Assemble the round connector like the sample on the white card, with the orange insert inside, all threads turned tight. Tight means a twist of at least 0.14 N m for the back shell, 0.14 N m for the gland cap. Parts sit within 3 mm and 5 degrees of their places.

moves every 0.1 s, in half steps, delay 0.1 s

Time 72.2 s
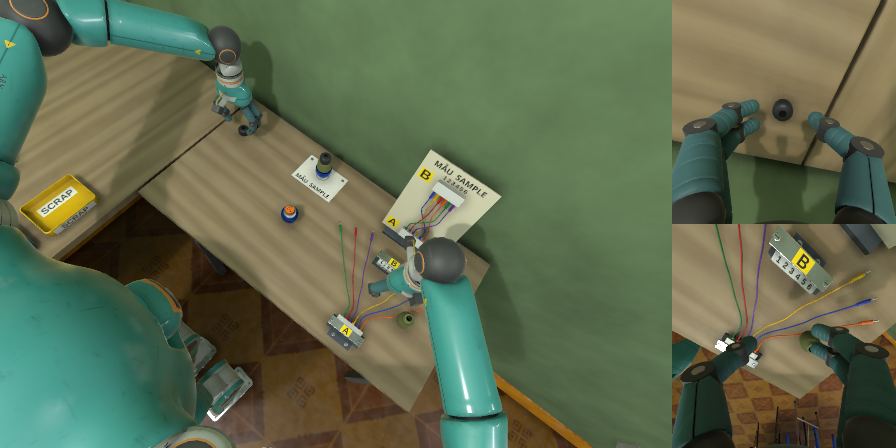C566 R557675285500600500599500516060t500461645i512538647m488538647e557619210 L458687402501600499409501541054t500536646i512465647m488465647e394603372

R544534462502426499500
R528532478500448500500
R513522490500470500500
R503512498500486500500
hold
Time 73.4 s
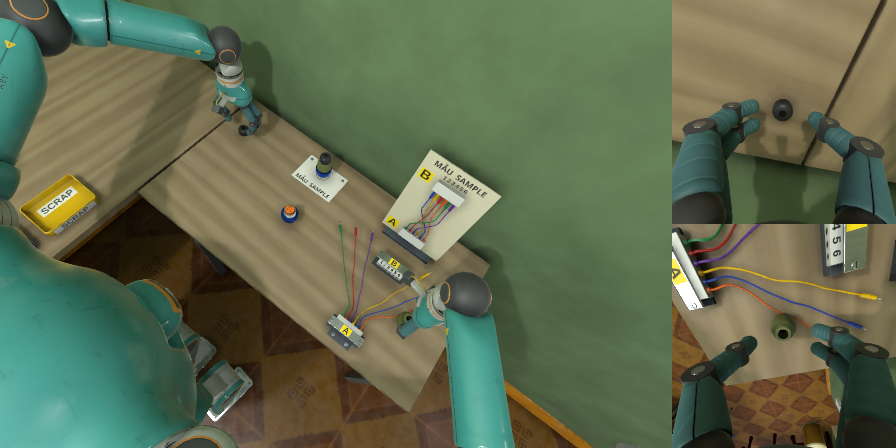C566 R568683276500600500573500569060t500461645i512538647m488538647e556619202 L458686402501600499409501541054t500536646i512465647m488465647e394603372

R499534498499498498500t500505500i500495500m500495500
R499540498t500505500i500495500m500495500
R499540498t500505500i500495500m500495500
R499532498t500505500i500495500m500495500
R499518498t500505500i500495500m500495500
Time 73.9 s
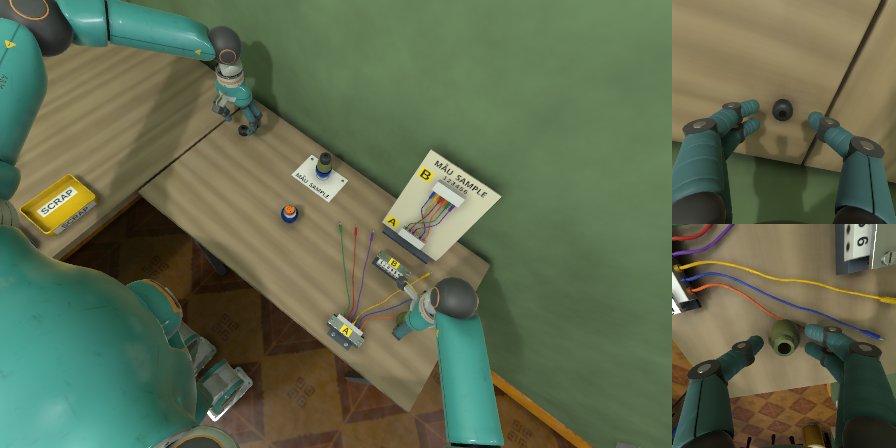C566 R567692276500600500572500570044t500469646i512530647m488531647e556623203 L458687402501600499409501541054t500536646i512465647m488465647e394603372

R500508500t500505500i500495500m500495500
Rt500505500i500495500m500495500
Rt500505500i500495500m500495500
Rt500502500i500495500m500495500
Rt500504499i500497499m500497499
Rt500511496i500493497m500492497
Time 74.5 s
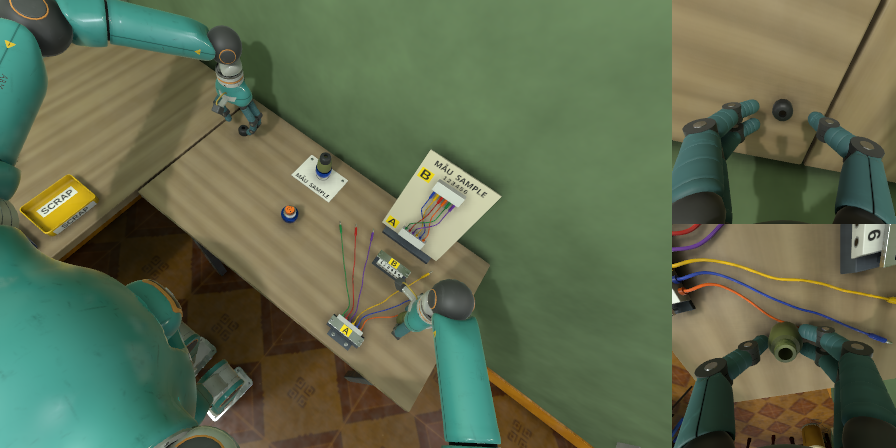C566 R567694276500600500572500570032t500475646i512524647m488525647e556624203 L458686402501600499409501541054t500536646i512465647m488465647e394603372

R500498500t500519493i500488496m500487496
R500486500500496500500t500520492i500486495m500485495
R500466500502492499500i500486496
R495438504502482499500
R486416511500474500500
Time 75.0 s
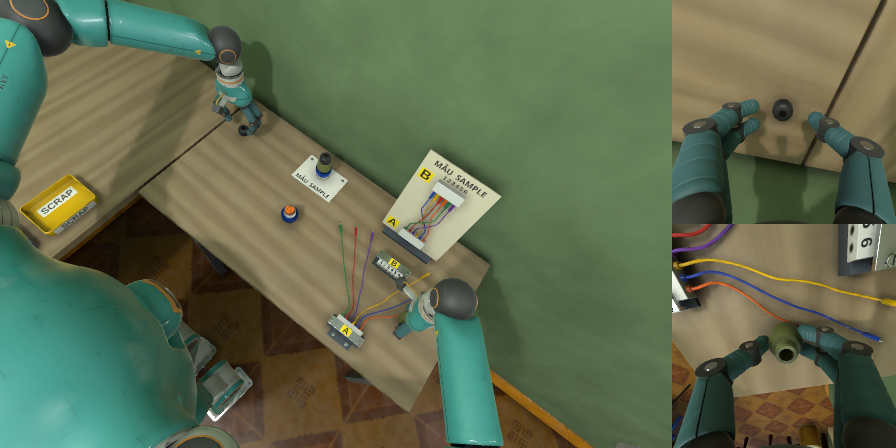C566 R567691276501600500570500572029t500477645i512523646m488524646e556622202 L458687402501600499409501541054t500536646i512465647m488465647e394603372

R465422533500472500500
R446446554500470500500e506492546
R433472566498470501500
R428490570497470500500
R425502570500472500500
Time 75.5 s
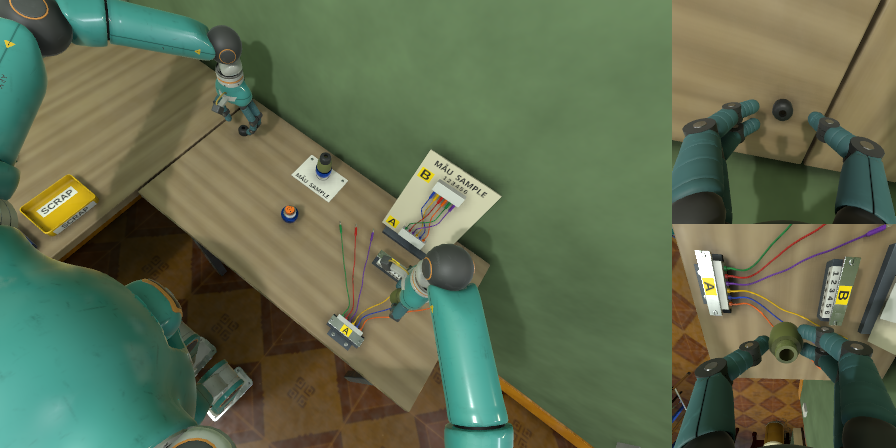C566 R556674286500600500549499587029t500477645i512523646m488524646e557619212 L458686402501600500409501541054t500536646i512465647m488465647e394603372

R424502571500472500500
R426504571500470500500
R425504573501470502500
R426504571503472500500
R425504570502472499500
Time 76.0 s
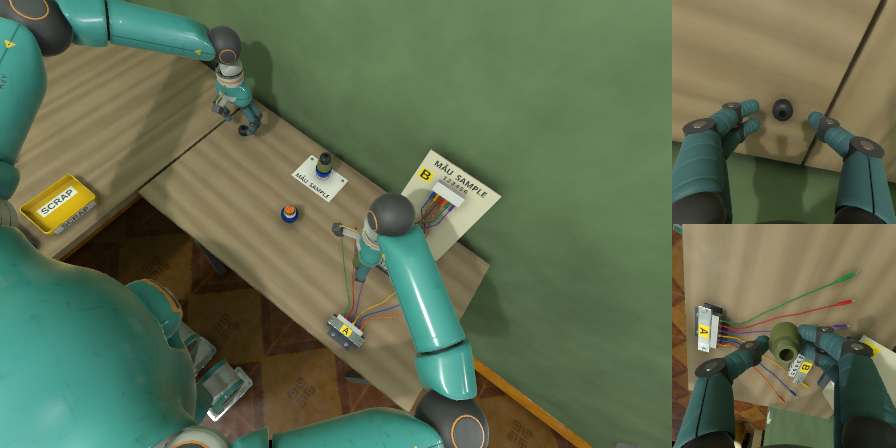C566 R536675306500600500522500597029t500477645i512523646m488524646e555624235 L458686402501600499409501541054t500536646i512465647m488465647e394603372

R425504570500470500500
R425504573500470500500
R425504573500470500500
R428504570501472502500
R433502564503474500500
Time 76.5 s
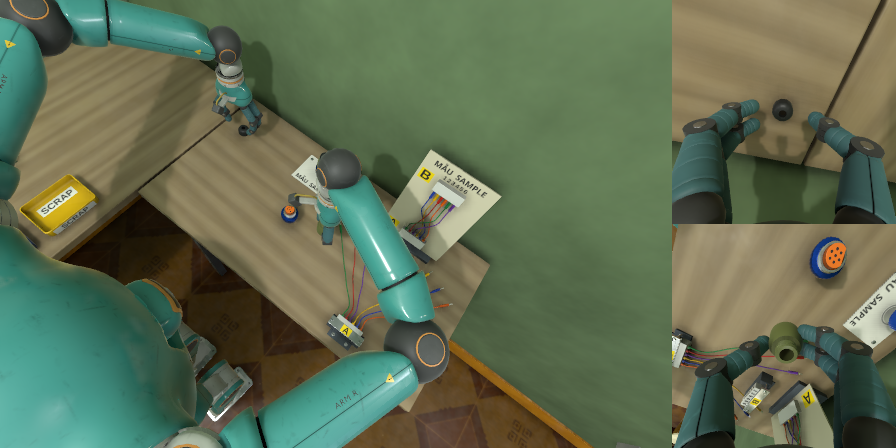C566 R515676326501600500494500600029t500477645i512523646m488524646e545627259 L458686402501600499409501541054t500536646i512465647m488465647e394603372

R441502555502478499500
R458502541500484500500
R476502524501490502500
R490500510
R497500502
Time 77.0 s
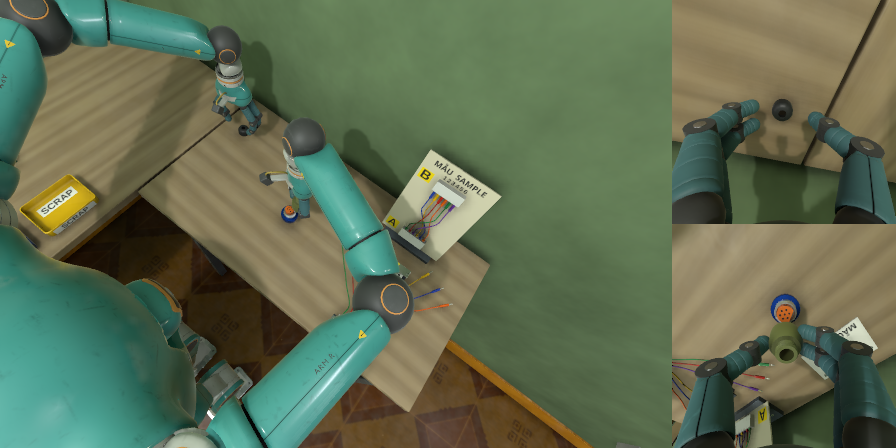C566 R502677339500600500476500597029t500477645i512523646m488524646e535627273 L458687402501600499409501541054t500536646i512465647m488465647e394603372

hold
hold
R500500500
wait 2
R499502498498498501500
R496504498498498504500
R493504498499500508500
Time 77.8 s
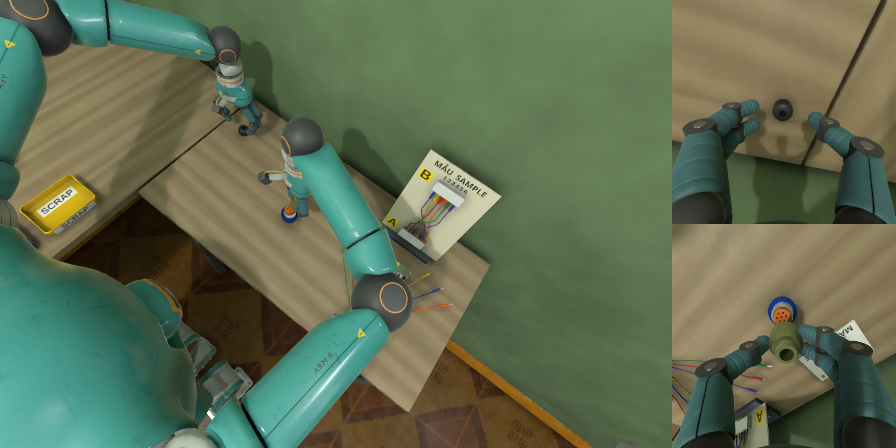C566 R501677340500600500476500597029t500477645i512523646m488524646e535627273 L458686402501600499409501541054t500536646i512465647m488465647e394603372

R492504496497500510500
R492506496497500510500
R492506496497500510500
R493506498497500510500
R495508497499500508500
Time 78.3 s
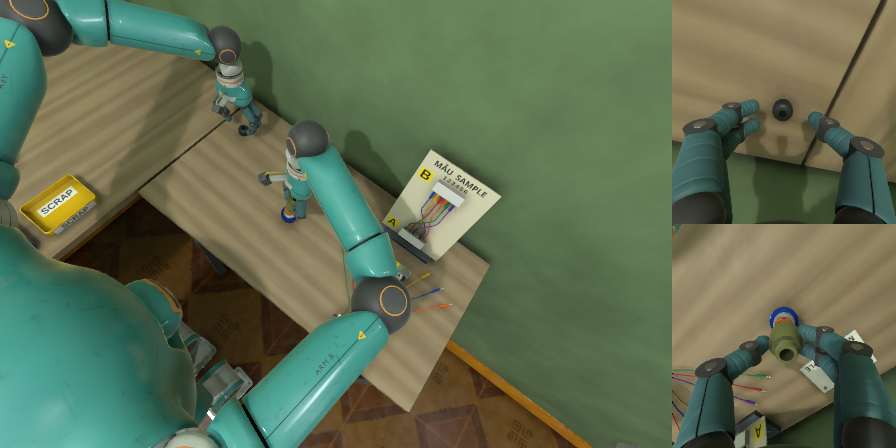C566 R499678339491600498475500597029t500477645i512523646m488524646e535629272 L458686402501600499409501541054t500536646i512465647m488465647e394603372

R495510497498500507500
R497510500
R498510501
R500508500
R499506498
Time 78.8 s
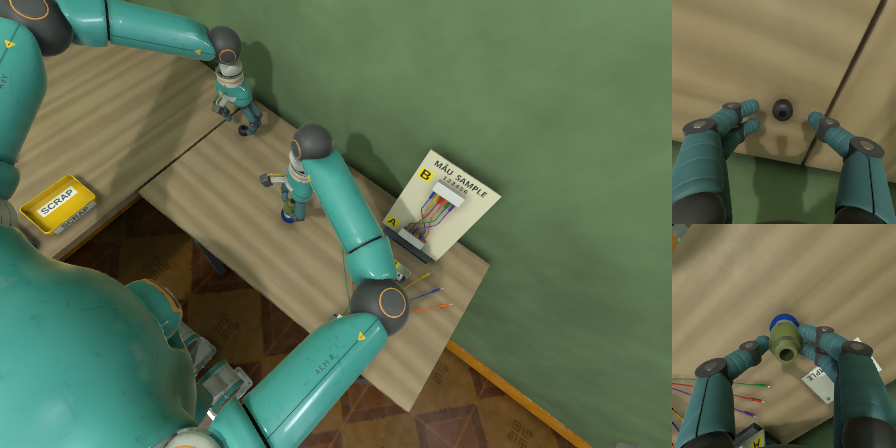C566 R498681338486599497475500597029t500477645i512523646m488524646e535631272 L458686402501600499409501541054t500536646i512465647m488465647e394603372

hold
R496502498
R494500499502500499500
R494500499502500496500
R496500498501500492500
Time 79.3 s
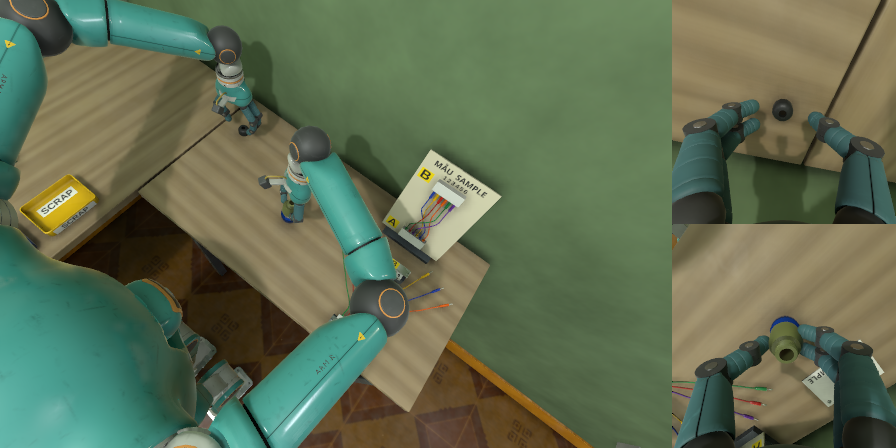C566 R497682338487599497475500597029t500477645i512523646m488524646e535632272 L458686402501600499409501541054t500536646i512465647m488465647e394603372

R496502498503500488500
R496504498504500486500
R497504500504500486500
R498506501503500490500
R500508500501500494500
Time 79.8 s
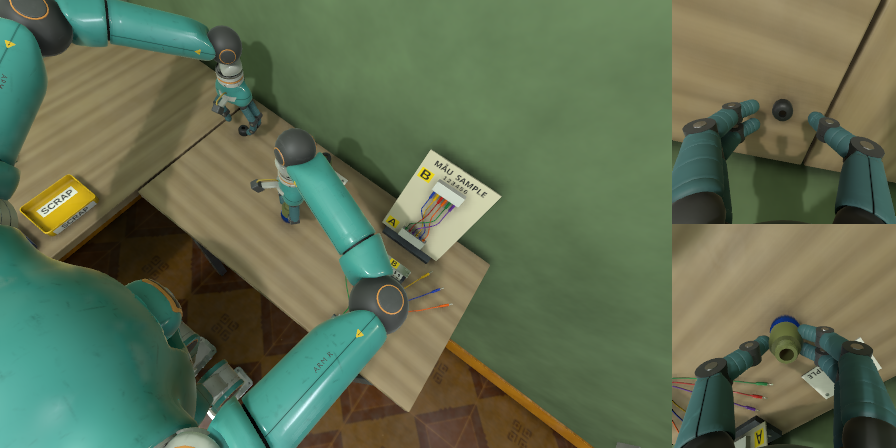C566 R496683338498600500475499597029t500477645i512523646m488524646e534630273 L458686402501600499409501541054t500536646i512465647m488465647e394603372

hold
hold
hold
R500506500498524501500t500525489i500479492m500478492
R500508500498560501500t500527488i500478491m500477491
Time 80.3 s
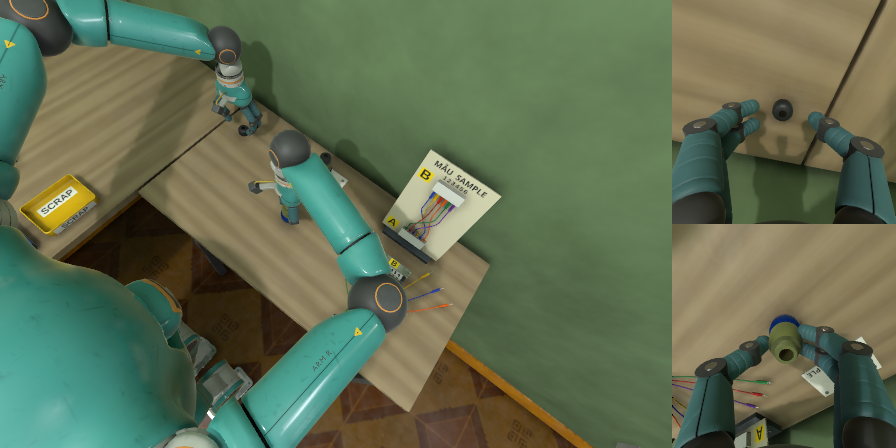C566 R496683338500600501475500597029t500477645i512523646m488524646e534630273 L458686402501600499409501541054t500536646i512465647m488465647e394603372

R500508500498584501500m500477491
R500510500498590501500
R500510500497592500500
R501510502497592500500
R501510502498592501500
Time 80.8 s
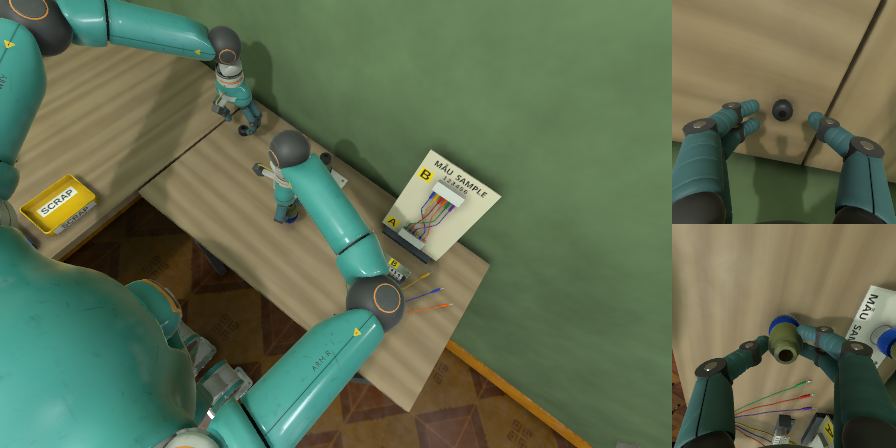C566 R496684338500600500544499590028t500477645i512522645m488523646e533632274 L458686402501600499409501541054t500536646i512465647m488465647e394603372

R501510502498592501500
R501512502498592501500
R501510502498590501500
R501510502498590501500
R501512502498592501500
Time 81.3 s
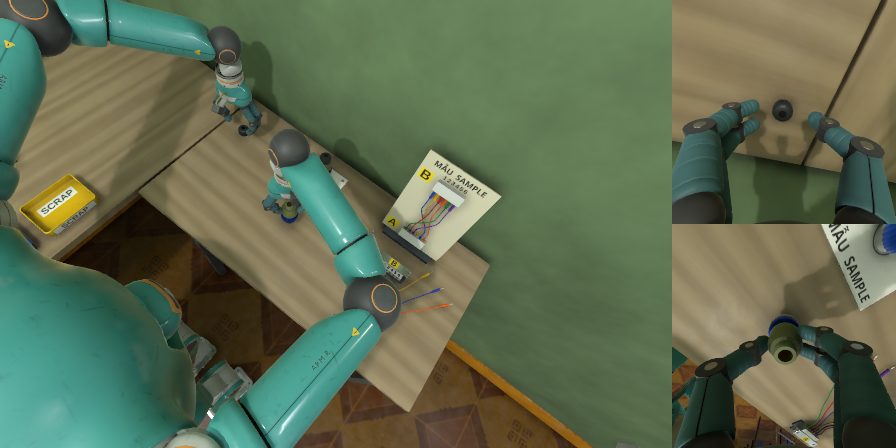C566 R496684338500600500597500526028t500477645i512521645m488523646e532634274 L458686401501600499409501541054t500536646i512465647m488465647e394603372

R503512500498592501500
R503510500498592501500
R503512500498590501500
R503512500498592501500
R503512500498592501500
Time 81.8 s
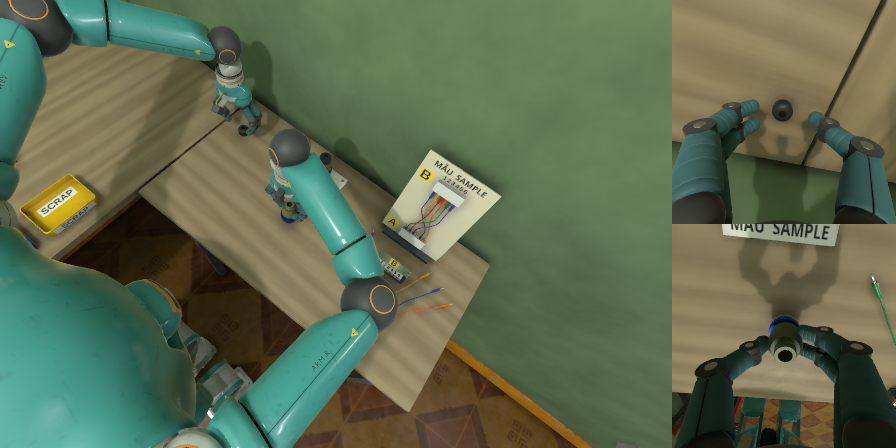C566 R496684339500600500583500445028t500477645i512521645m488523645e532636274 L458686402501600499409501541054t500536646i512465647m488465647e394603372

R503512500498592501500
R503512500498592501500
R503512500498592501500
R503512500498590501500
R503512500498590501500
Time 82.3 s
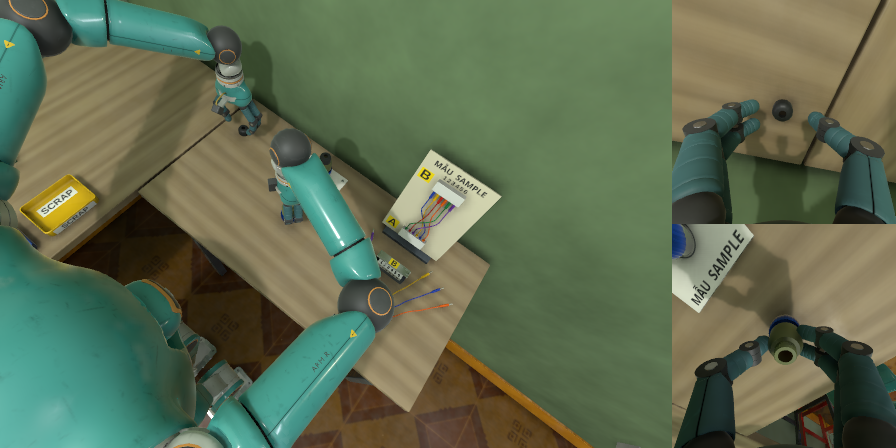C566 R497684339500600500513500401028t500477645i512521645m488523645e531639274 L458686402501600500409501541054t500536646i512465647m488465647e394603372

R502512499498592501500
R502512499498592501500
R502512499498592501500
R502512499498592501500
R502512499498592501500
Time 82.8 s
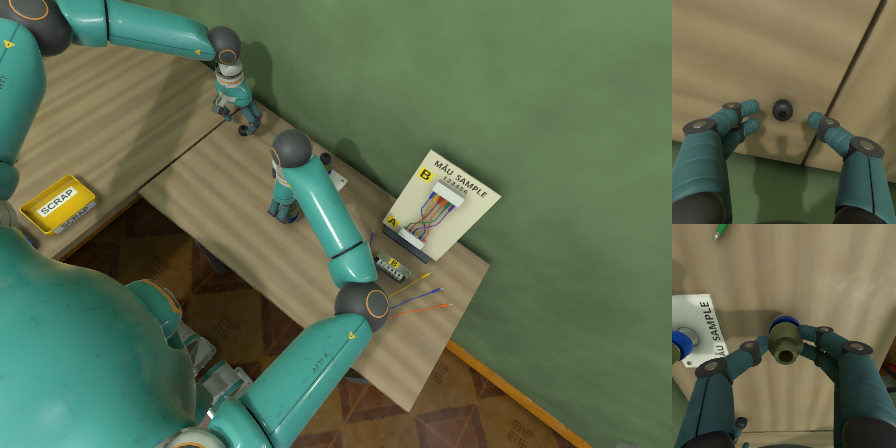C566 R497684338500600500435500424028t500477645i512522645m488523646e530642274 L458686402501600500409501541054t500536646i512465647m488465647e394603372

R502510499498590501500
R502512499498590501500
R502512499498592501500
R500512500498592501500
R500512500498592501500
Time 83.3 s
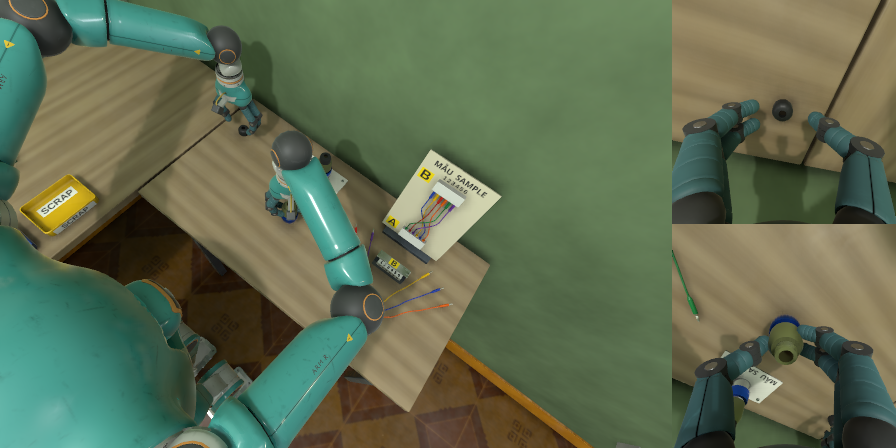C566 R497684338500600501400500498028t500477645i512522645m488523646e529646273 L458686402501600500409501541054t500536646i512465647m488465647e394603372

R501512502498592501500
R503512500498586501500
R502512499498554501500
R502512499498520501500
hold
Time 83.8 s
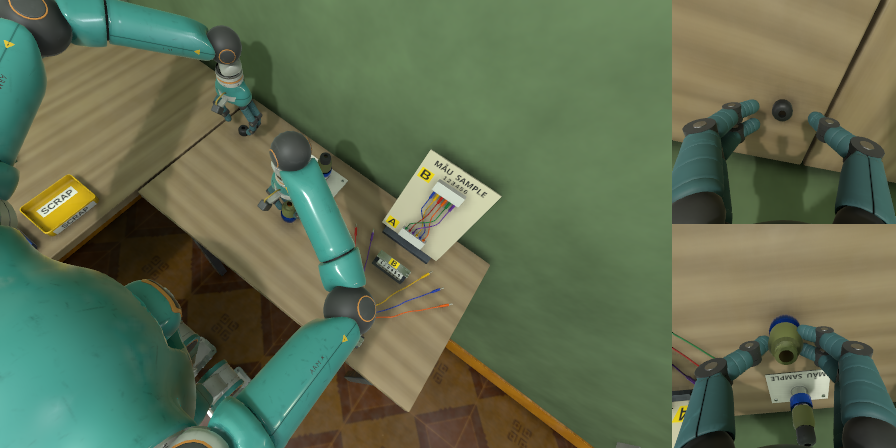C566 R496684338500600501425499566028t500477644i512522645m488523646e526650274 L458686402501600500409501541054t500536646i512465647m488465647e394603372

hold
R503506500t500521492i500484496m500483495 L502508503t500496500i500505500m500504500
R502500499t500507498i500494499m500494499 L502516506501500502500t500495500m500505500
Rt500499500i500501500m500501500e507492499 L503524508t500495500i500506500m500505500
R502500499500498500500t500498500i500501500m500501500 L505530509t500495500i500506500m500505500
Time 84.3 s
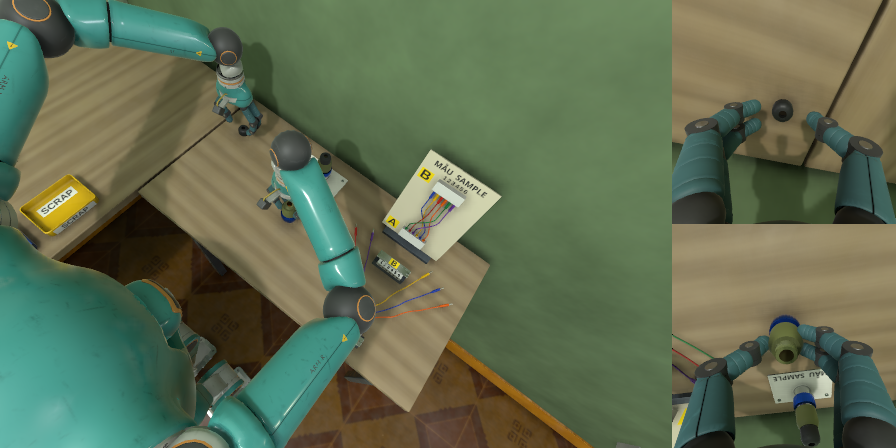C566 R496684338500600501426499567029t500477645i512522646m488524646e526650274 L458688402500600500409500541048t500533646i512468647m488467647e395604372

R502496499500490500500t500497500i500503500m500502500e510482500 L503530508t500495500i500506500m500506500
R500488500500478500500t500496500i500503500m500503500e516466500 L504522505t500495500i500506500m500506500
R500474500500456500500t500487500i500513500m500513500e522442503 L502514503501500502500t500495500i500506500m500506500
R500460500500434500500i500512500e527418502 Lt500495500i500506500m500506500
R503448498503416500500m500509500e530402496 Lt500495500i500506500m500506500
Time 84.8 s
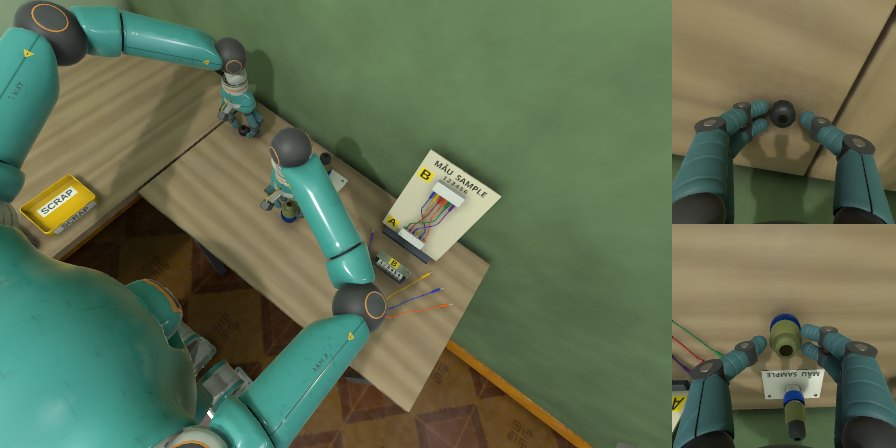C566 R496681338500600500415500552042t500470645i512528646m488529646e530642274 L459694404500600500409500541033t500526646i512476647m488475647e398608372

R506442495506404501500e527422489 Lt500495500i500506500m500506500
R516444488511396504500m500501500e530456476 Lt500495500i500506500m500506500
R529450482515394506500 Lt500500499i500501499m500506500
R543462474521396507500 Lt500498500i500503499m500501500
R552474469525394506500 L500500500t500493498i500507498m500504498
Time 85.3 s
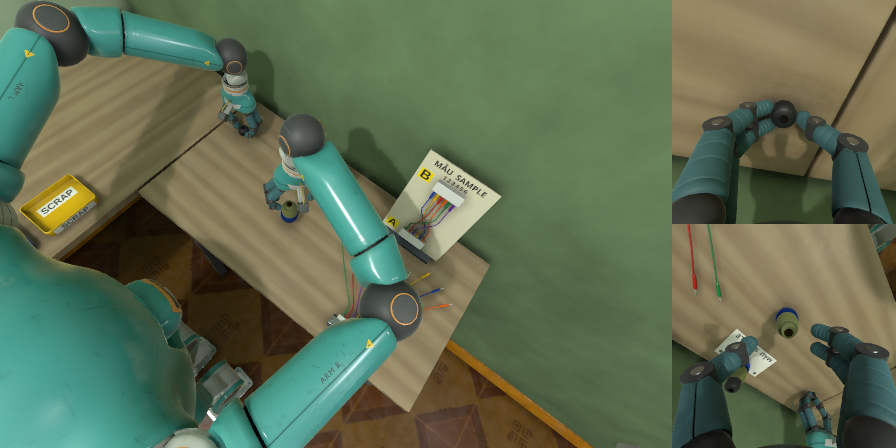C566 R500666336495600506406498466059t500462645i512537646m488538646e539625269 L459694404500600500409499541023t500522646i512481648m488483647e398608372

R553486468530396502500 L500488500t500487496i500510497m500506497
R555494466534396501500 L500468500500502500500m500507497
R555500466539400497500 L502438499500504500500t500489496
R555502466542404495500e530534415 L502416496500506500500
R552504466545408492500e520538420 L512412483500506500500e493452491
